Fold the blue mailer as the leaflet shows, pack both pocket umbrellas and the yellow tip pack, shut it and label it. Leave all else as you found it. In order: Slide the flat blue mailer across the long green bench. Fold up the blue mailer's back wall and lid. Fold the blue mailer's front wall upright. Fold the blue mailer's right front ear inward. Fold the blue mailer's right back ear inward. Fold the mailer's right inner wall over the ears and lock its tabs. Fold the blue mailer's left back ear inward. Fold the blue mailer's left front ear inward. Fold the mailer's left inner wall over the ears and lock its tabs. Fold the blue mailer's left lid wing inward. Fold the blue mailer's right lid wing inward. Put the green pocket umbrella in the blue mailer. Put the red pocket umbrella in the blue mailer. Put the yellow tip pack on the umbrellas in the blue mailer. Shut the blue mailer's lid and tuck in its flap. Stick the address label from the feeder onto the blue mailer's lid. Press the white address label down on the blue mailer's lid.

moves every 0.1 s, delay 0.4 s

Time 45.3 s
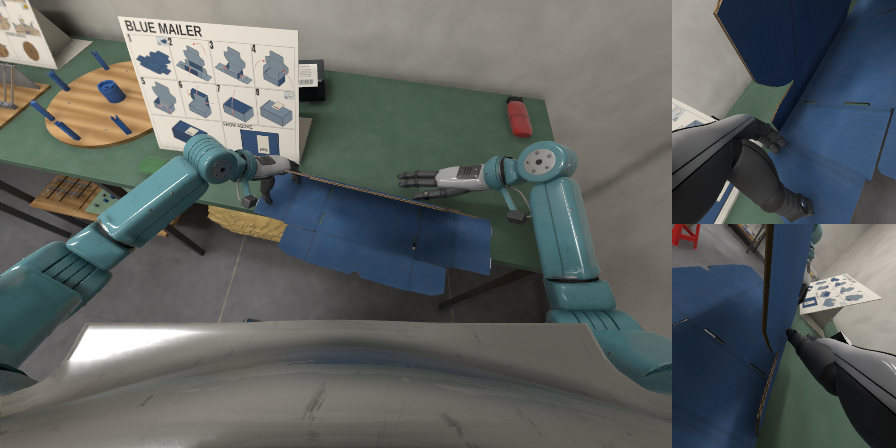C563 R561630332500599512409495541030t556604574i527643597m504653602e592601254 L463635343501600502432502426077t515499624i521407625m504407626e399589271 E500563

R498503501500499499500 Lt502500501
Rt507497501 Lm498488500
Rt508496501
Rt508496501 L497520497
R502498511496499500500t507496501 Lt502501500
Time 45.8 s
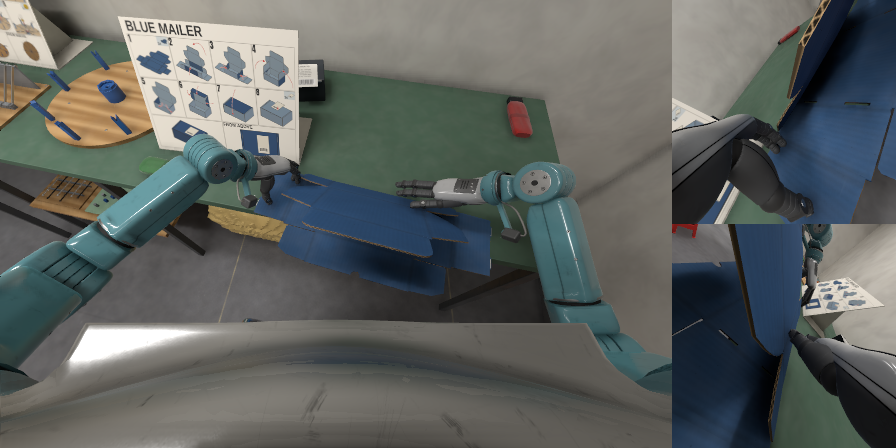C563 R560632328502598518409494541028t552606574i527643597m504653602e592603246 L463635343501600502432502426077t515499624i521407625m504407626e399589271 E500563

R506491524491499503500t505497501
R510490534490499504500t504497501
R510494536492499505500t503498501 Lt502502499m498491500
R508499532496500506500
R506502526500500507500t502499500
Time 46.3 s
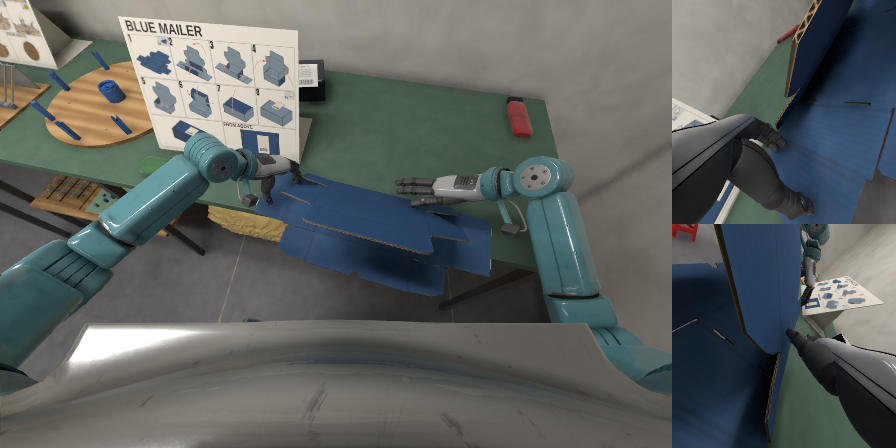C563 R560631331501599513409495542030t557603574i527643597m504653602e592603248 L463635343500600501432501426077t515498625i521407625m504405625e400589272 E500563

R505504523503500506500t500500499 Lm498491501
R506506522504500506500 Lm498492501
R505508521503500506500t497502499 Lt502502501
R504510520503500506500t497502500
R504511520503501506500 L497511496t503502501m498492502
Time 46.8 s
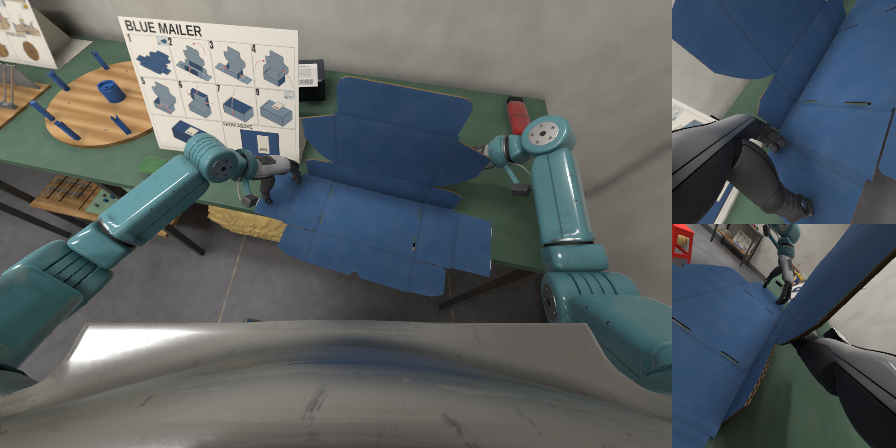C563 R564629347488599505410487541032t560601575i527643597m504653602e591596268 L463635343500600501432501426078t515499624i521407625m504405625e399589272 E500563

R505512519503500506500 L497499495498500501500
R519509508502500504500 L501489486t502502500m499494502
R538503493 L507480475499502500500t499499500m500498501
R551498483 L516477466500504501500t498499499m501506499
R553498480 L524480464499507502500t498499500m501508499
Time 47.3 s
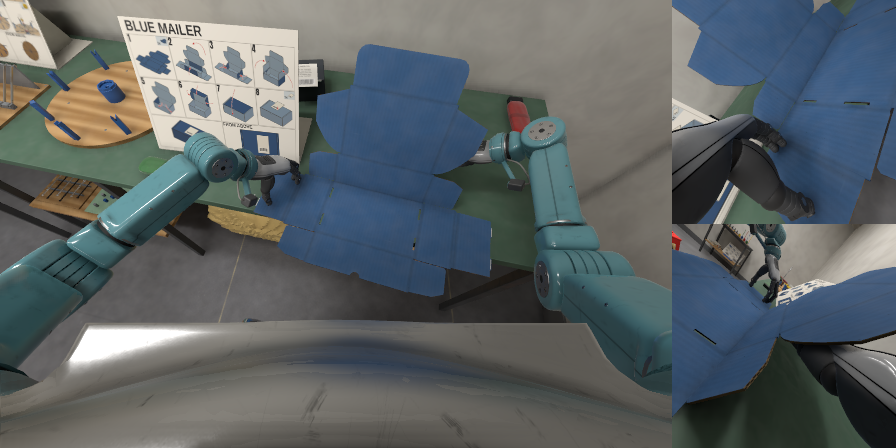C563 R566634356477597510412475540030t557604574i527643597m504653602e589592276 L463634342499600500432500427082t517501625i521407625m503401626e399589271 E500563

R549496477499502499500 L533486470498510505500m501507499
R543493470498505498500 L539489476498513507500
R534488461497509496500e518511456 L542490479497515508500
R525485454496512494500 L542491480497515508500
R519483451495514493500 L542492481497515508500
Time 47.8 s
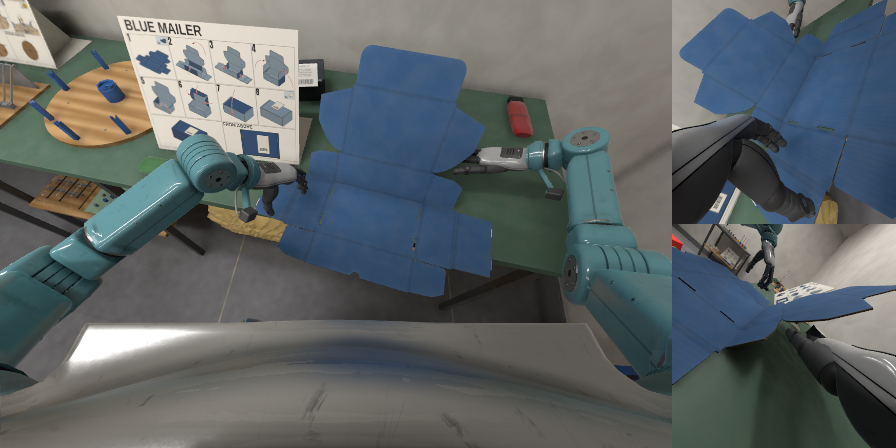C563 R587633350476596512413473540030t556604574i527643597m504653602e597589273 L471625328497600499427498432080t516500624i521407625m503405626e397589268 E500563

R517482450495514494500 L542492481497514508500
R514484449496513495500 L531494486498510506500
R509488448497512496500 L514497493
R499495447498510498500e487507447 L502499498500501500500
R489503447499508500500
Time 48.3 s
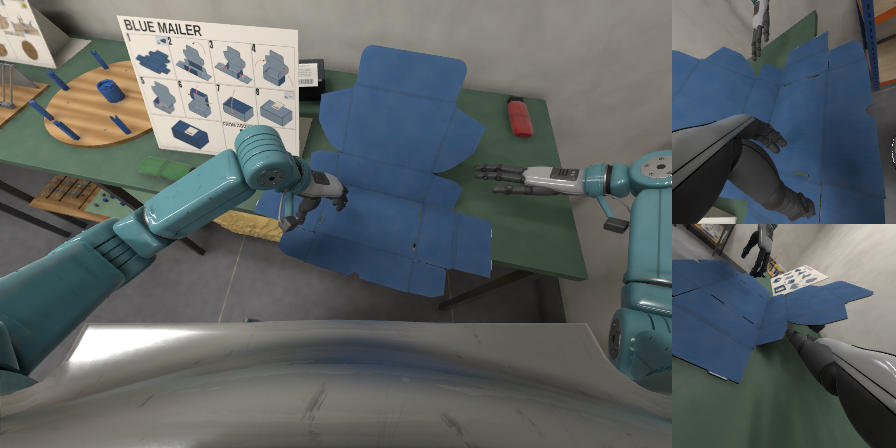C563 R604625326488599509422485560030t556604574i527643597m504653602e608593244 L494620316481598498412482456078t515500625i521407625m504407626e418589283 E500563

R482509448501507502500
R478511449502506503500 L500501501
R477512450502505503500
R477512450502504503500
R484508464501503502500e465497467
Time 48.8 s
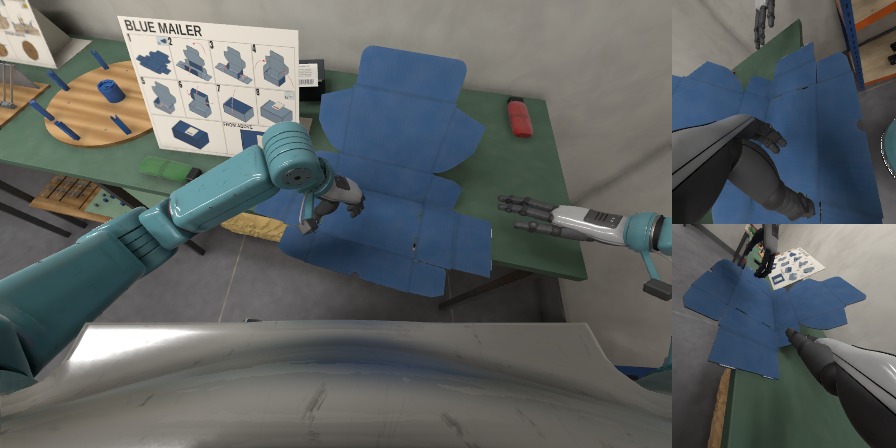C563 R603623298493599510433488573030t556604574i527643597m504653602e600597215 L497619314478598498411479459078t515500625i521407625m504407626e421589285 E500563

R493504484
hold
hold
R500500500500500500500
R500500500
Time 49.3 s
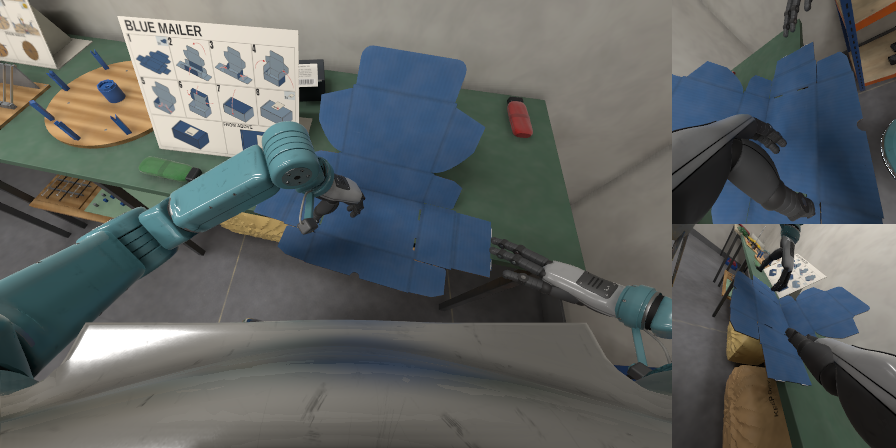C563 R594627278490599514439483577030t556604574i527643597m504653602e583596195 L497619315479598498411480459078t515500625i521407625m504407626e421589285 E500563

L500501500
R500501501e499497500 Le498495499
R500501500e498494500 Le498491497
Re497491500 Le499489495
R500500500e497492500 Le499491494
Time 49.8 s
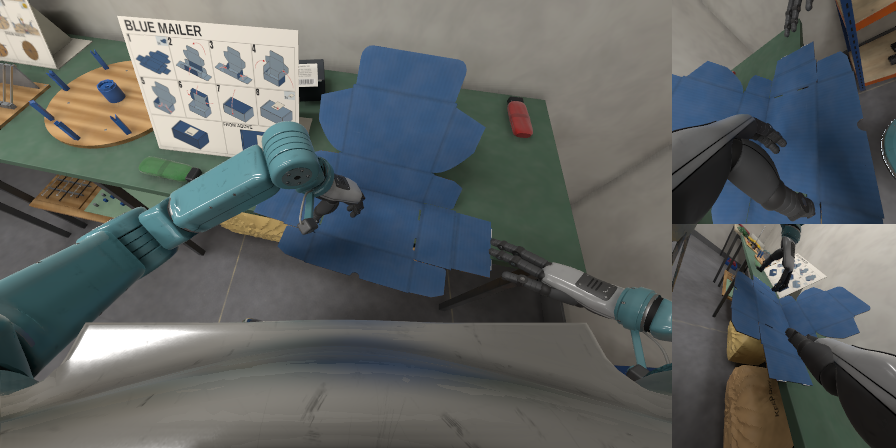C563 R594628278490599513439483577030t556604574i527643597m504653602e582597195 L497619314479598498411480459078t515500625i521407625m504407626e421589285 E500563

Re498494500 L500500500
hold
hold
hold
hold
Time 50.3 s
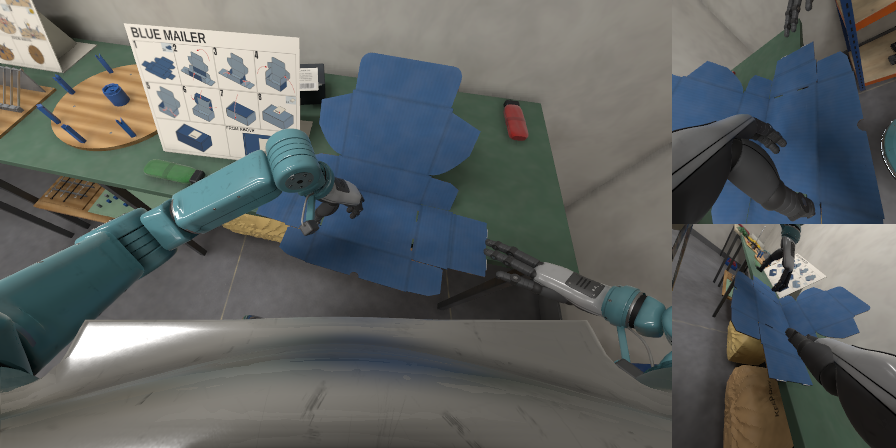C563 R594633280490599513439483577030t556604574i527643597m504653602e581598197 L497624316478598498411479459078t515500625i521407625m504407626e421589285 E500563

R501500499 L501500500 B500501500
R503500498 L503500499 B501503501
R506500496 L507500498500501500500 B502505503
R509500495500501500500 L510500498 B502507504
R512500493 L514500497500501500500 B502509505
R514500491500502500500 L516500496500501500500 B503512506
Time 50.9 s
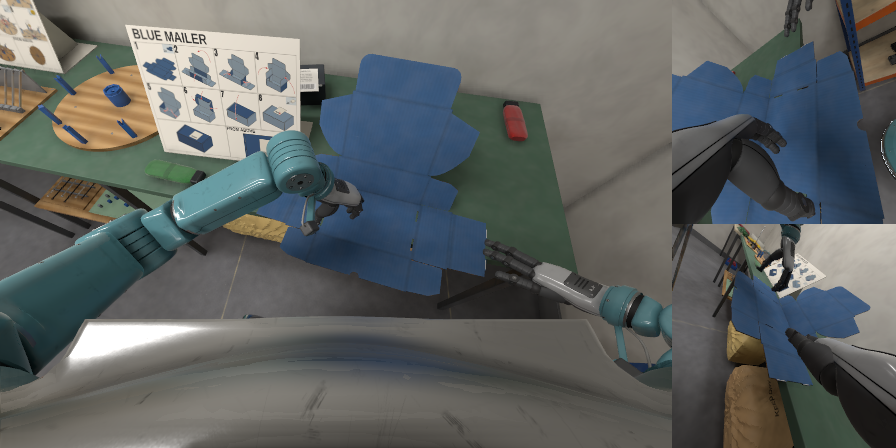C563 R594633280490599513439483577030t556604574i527643597m504653602e581598197 L498624316478598498411479459078t515500625i521407625m504407626e421589285 E500563

R516500490 L518500496500502500500 B504513508
R516500491500502500500 L519500496500502500500 B504514508
R518500490 L519500495500502500500 B504514508
R517500489500502500500 L519499494 B504513507
R515500490 L517500495500501500500 B504512507
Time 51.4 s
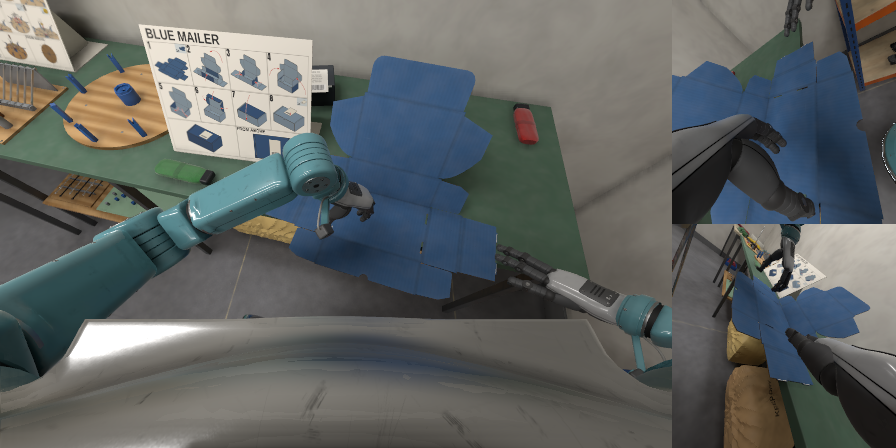C563 R600633276490599514441483579030t556604574i527643597m504653602e583596195 L504624315478598498410479461078t515500625i521407625m504407626e427590286 E500563

R513500492 L516500496500502500500 B504511506
R512500493500501500500 L513500497 B503509505
R508500495 L510500497 B502507504
R505500496 L506500498 B501504503
hold
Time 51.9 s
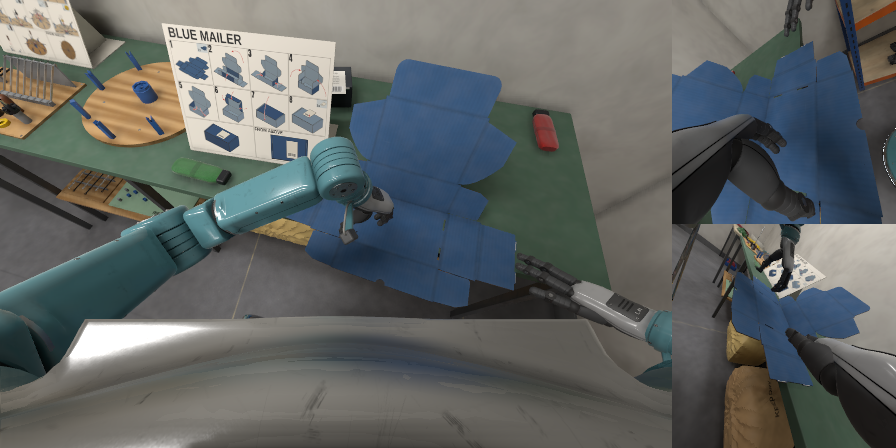C563 R608633271490599514443483580030t556604574i527643597m504653602e585594193 L514624312478598499409479464078t515500625i521407625m504407626e435590287 E500563

hold
R501501500
hold
hold
hold
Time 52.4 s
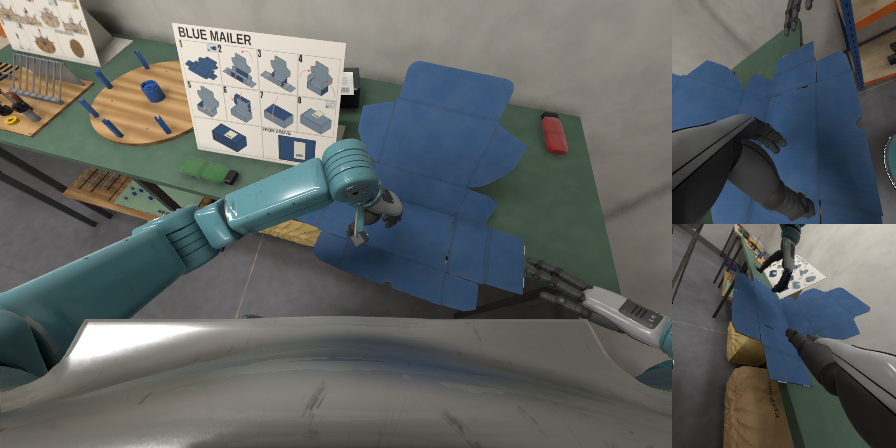C563 R611633269490599514443483581030t556604574i527643597m504653602e586593193 L518624311478598499409479465078t515500625i521407625m504407626e438590287 E500563

hold
Re504495496
Re509489491
Re512485489
hold
hold
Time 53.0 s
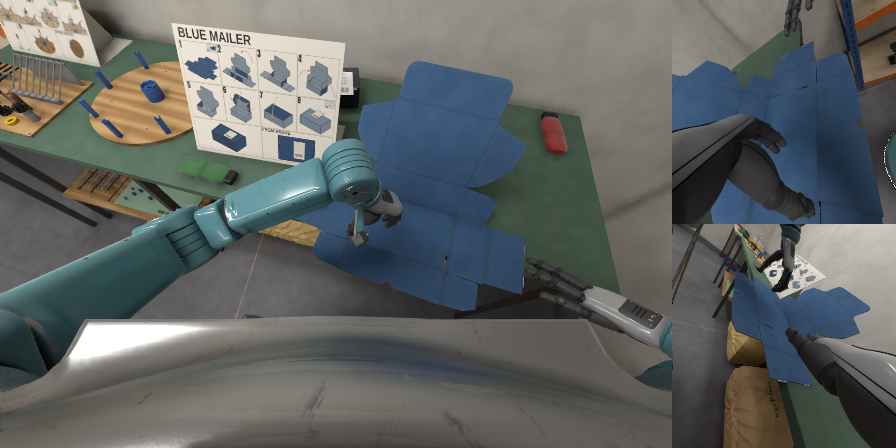C563 R612633269490599514443483581030t556604574i527643597m504653602e586593193 L517624311478598499409479465078t515500625i521407625m504407626e438590287 E500563

hold
Lt500516497i500497501m500484499
Lt501523494i501487498m500480498
Lt502523492i501486497m500481497
Lt502518491i501486496m500487498
Lt501511494i501490497m500492499
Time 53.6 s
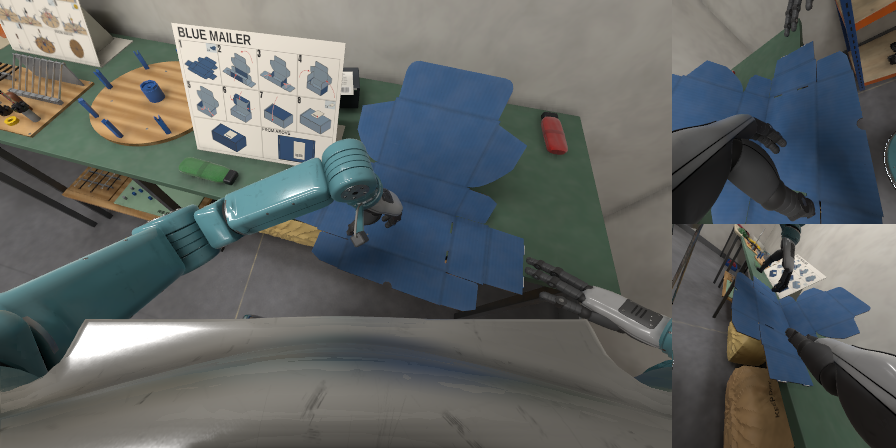C563 R612633269490599514443483581030t556604574i527643597m504653602e590589189 L517624311478598499409479465078t515500625i521407625m504407626e438590287 E500563

Li500493498
Li500494498
hold
hold
R487509483501501501500 L503503500498500507500
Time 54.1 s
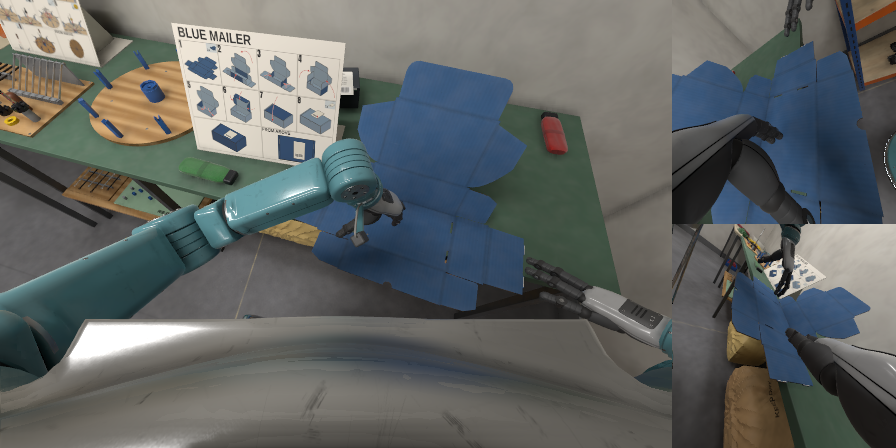C563 R612633269490599514443483581030t556604574i527643597m504653602e590589190 L517624311478598499409479465096t517529615i522389621m504382623e438590287 E500563

R473519465502501502500 L506507500495499513500
R467523457503501502500 L508508500494499516500e532483512
R467522459503502502500 L507508500494499516500e530479514
R464524463503502502500e456489480 L506509501496499513500e524481511
R460525469502501502500e466481480 L504510500497499509500e517488505
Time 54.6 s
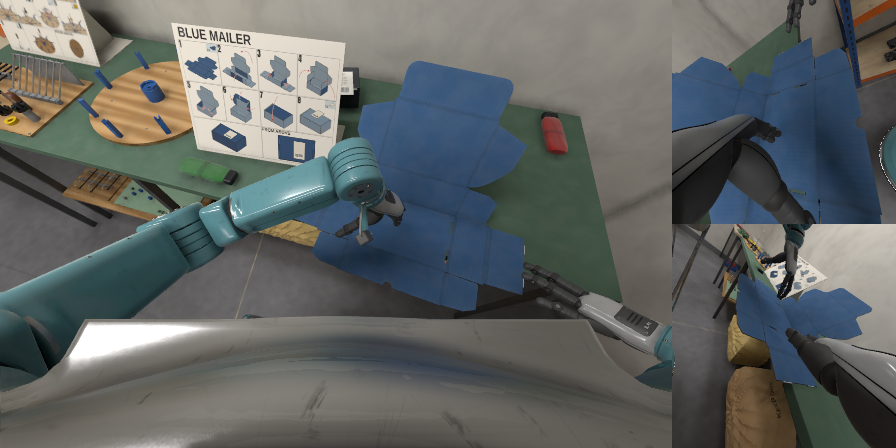C563 R608635265490598515444482581030t556604574i527643597m504653602e587589188 L518625311472596497410473465096t517531614i522385620m504381623e440589288 E500563

R455526477e478477481 L502511500e508494502
R452526485e486477483 L500512500e501497502
R451525494e493481487 L500513500500500500500e499499502
R452522500e499485491 L499512500e499499501
R455517508e505491495 Lm501495499
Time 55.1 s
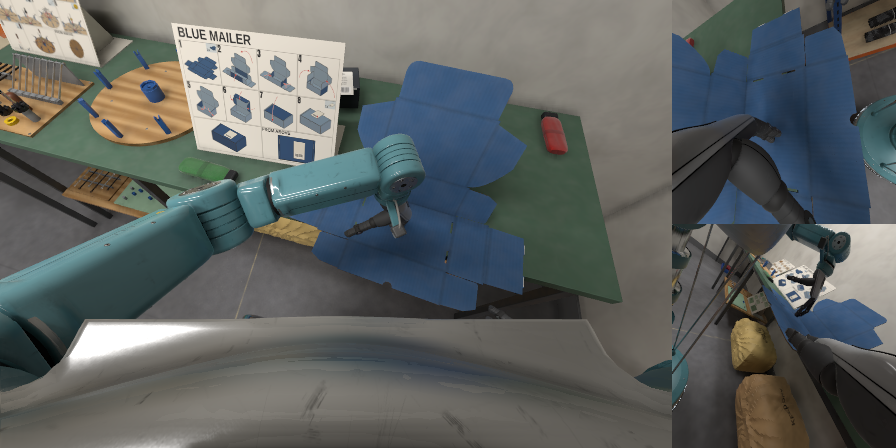C563 R586649245487597520447476581030t556604574i527643597m504653602e562581174 L520630311451586488420450467096t517531614i522385620m504380623e454580293 E500563

R458512516e507498499 L496510499m502490498
R463508523e513503502 Lm503488497
R468505526e518507505 Lm503486496
R479499529e524509508 Lm504484494
R489492529e527508508 Lm503482493
